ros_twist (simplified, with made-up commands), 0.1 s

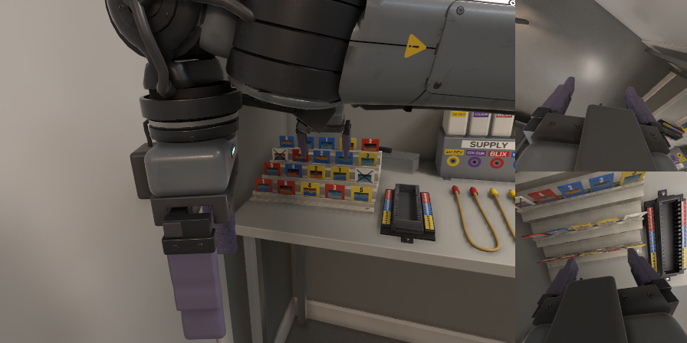R 350 -375 150, -13 -34 -93, -94 35 0, 94. L 539 199 221, 0 0 -100, 0 -100 0, 94. Base. Camera 487 438 397, 4 -94 -34, -100 -2 -6

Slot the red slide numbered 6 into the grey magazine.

right_twist: {linear: {x: 0.086, y: -0.087, z: 0.026}, angular: {x: -0.22, y: 0.08, z: 0.00}}
right_gripper: {position: 0.094}
left_twist: {linear: {x: 0.000, y: 0.000, z: 0.000}, angular: {x: 0.00, y: 0.00, z: 0.00}}
left_gripper: {position: 0.094}
cmd_vel: {linear: {x: 0.000, y: 0.000}, angular: {z: 0.00}}
